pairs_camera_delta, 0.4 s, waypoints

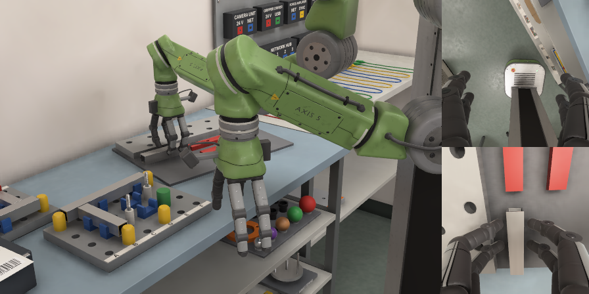R -138 -4 1527, 2 93 37, 61 29 -74, 34, tips 18 -25 147, 18 26 147, -18 25 146, -18 -25 146. L 30 120 905, 2 93 38, -26 -36 90, 126, tips 18 74 147, 18 -74 147, -18 -74 147, -18 74 147. Base. Camera 606, -2 -93 -38

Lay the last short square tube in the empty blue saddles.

R: position x=+0 y=+3 z=+2 rotation rx=+0.1 ry=-0.1 rz=+0.1 grip=-6 thumb thumb_x=+0 thumb_y=+6 thumb_z=-1 index index_x=+0 index_y=-5 index_z=+0 middle middle_x=+0 middle_y=-5 middle_z=+0 ring ring_x=+0 ring_y=+4 ring_z=+0 | L: position x=+0 y=+0 z=+0 rotation rx=+0.0 ry=+0.0 rz=+0.1 | base forward=+0 left=+0 turn_left=+0.0
